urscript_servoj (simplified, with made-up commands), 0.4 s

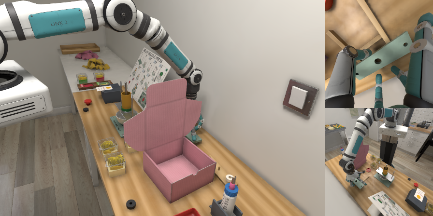R joints 11 75 59 0 46 7, 723 -124 41, 0 0 -100, 95 -30 0, 66, tips 0 -41 146, 112 -36 130, 24 34 147, -24 33 146, -113 -37 129. Torso joints 822. Base. Camera 1 -688 606, 62 63 -46, 72 -69 3
servoj([0.1858, 1.3044, 1.0253, -0.0011, 0.8048, 0.1183])
rq_move(148)
set_thumb([0.000, -0.041, 0.146])
set_index([0.112, -0.036, 0.130])
set_middle([0.024, 0.034, 0.147])
set_ring([-0.024, 0.033, 0.146])
set_little([-0.113, -0.037, 0.129])
set_torso([0.822])
set_base([0.000, 0.000, 0.0000])

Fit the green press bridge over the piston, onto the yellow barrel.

servoj([0.1870, 1.3497, 0.9820, 0.0000, 0.8085, 0.1176])
set_thumb([0.000, -0.041, 0.147])
set_index([0.114, -0.037, 0.128])
set_middle([0.024, 0.033, 0.147])
